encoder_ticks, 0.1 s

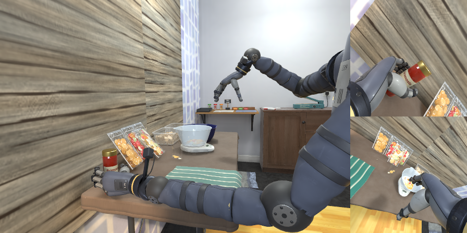R joints 52 73 -26 119 -109 89 -145, 485 -358 293, 0 0 -100, 100 0 0, 96, tips 15 -12 123, 21 106 124, 4 106 125, -13 107 122, -28 104 102. L joints 28 0 -5 59 28 3 65, 767 154 85, 77 -64 0, -64 -77 0, 63, tips 15 -7 125, 21 -88 126, 4 -84 126, -12 -83 121, -26 -82 111. Torso joints 608. Camera 257 674 337, 45 -89 -12, -90 -44 -3
2642,2876,1751,3405,803,3066,404,96,15,-12,123,21,106,124,4,106,125,-13,107,122,-28,104,102,2367,2046,1990,2720,2362,2087,2785,63,15,-7,125,21,-88,126,4,-84,126,-12,-83,121,-26,-82,111,608

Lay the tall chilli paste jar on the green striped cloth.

2642,2876,1750,3405,803,3066,404,96,15,-12,123,21,106,124,4,106,125,-13,107,122,-28,104,102,2366,2045,1991,2721,2361,2086,2785,56,15,-11,125,21,-85,126,4,-79,126,-12,-78,122,-28,-88,109,608
